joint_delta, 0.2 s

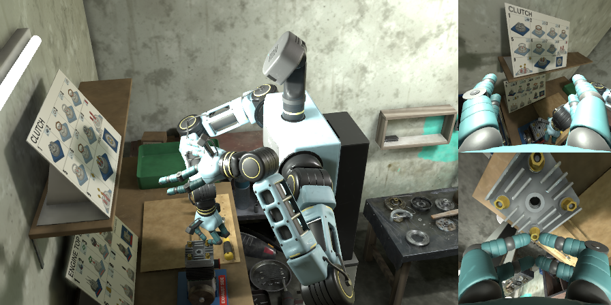R joints 67 14 -93 108 70 -92 143, 309 15 207, -7 -7 -100, 66 -75 0, 10, tips 19 -12 109, 19 13 109, -19 8 108, -19 -8 108. L joints 11 70 41 143 -80 68 -58, 384 204 640, 74 -59 -32, -54 -81 23, 112, tips 19 66 131, 19 -66 131, -19 -66 131, -19 66 131. Torso joints 865. Base. Camera 399 1167 1305, -11 -83 -55, -99 16 -3

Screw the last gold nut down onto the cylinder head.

R555495453502511525138505t500498500i500502500m500505501r500495501 L500500500500500500499500 B500500500
